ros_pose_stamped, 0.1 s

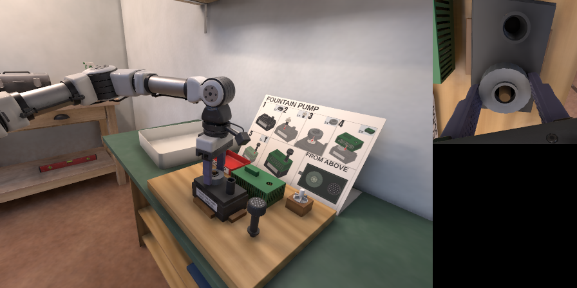R 759 -203 958, 0 0 -100, -92 -38 0, 54. Base. Camera 465 -595 1259, 56 73 -39, 81 -59 4
pose: {position: {x: 0.7594, y: -0.2030, z: 0.9576}, orientation: {x: -0.832, y: 0.555, z: 0.002, w: 0.001}}
gripper: {position: 0.0545}
base: {forward: 0.0000, left: 0.0000, turn_left: 0.000}

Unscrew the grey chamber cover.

pose: {position: {x: 0.7588, y: -0.2023, z: 0.9586}, orientation: {x: -0.949, y: 0.316, z: 0.001, w: 0.004}}
gripper: {position: 0.0447}
base: {forward: -0.0002, left: 0.0001, turn_left: 0.000}
